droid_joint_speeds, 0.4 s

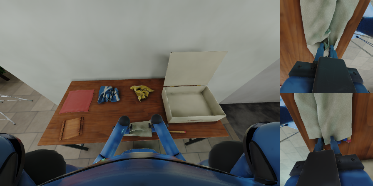R joints -20 -14 111 0 -97 -71, 330 -126 19, 0 0 -100, 100 1 0, 28. L joints -27 -13 110 0 -98 -63, 326 91 23, 0 0 -100, -100 0 0, 20. Torso joints 740. Base. Camera 104 -3 858, 60 -2 -80, -4 -100 0

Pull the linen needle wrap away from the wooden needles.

[0.00, 0.00, -0.03, 0.00, 0.02, 0.00, 0.79, 0.00, 0.01, -0.04, 0.00, 0.04, 0.00, 0.79, 0.000, 0.000, 0.000, 0.000]
